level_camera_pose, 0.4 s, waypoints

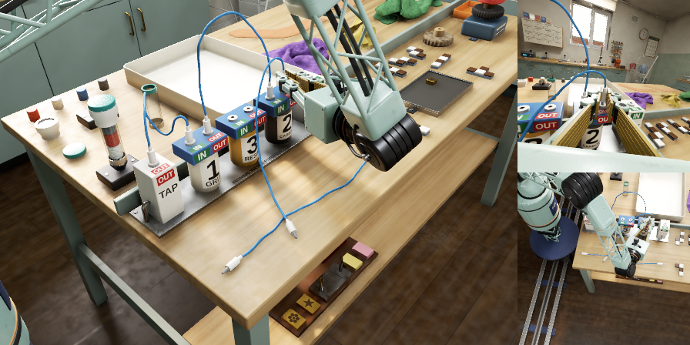R 42 479 958, -46 9 88, 89 0 46, 12. Camera 641, -3 61 79, 100 5 0
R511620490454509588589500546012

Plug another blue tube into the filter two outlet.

R511622490454510588589500546000
